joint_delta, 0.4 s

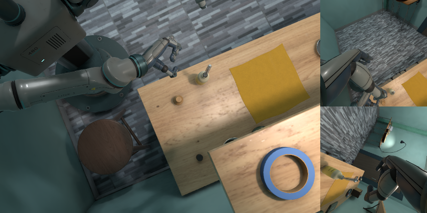R joints 146 0 59 94 -137 14 19, 455 291 237, 71 55 -44, -64 77 -6, 28, tips 16 16 107, 16 80 107, 7 36 87, -8 31 78, -18 32 70. L joints 170 -17 -44 60 108 156 -123, 381 361 478, 44 22 -87, 86 -37 34, 93, tips 15 10 122, 21 -103 119, 4 -105 123, -13 -106 119, -28 -102 98. Torso joints 649. Camera 563 115 1001, -5 5 -100, 65 76 0

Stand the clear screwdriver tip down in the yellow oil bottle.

done
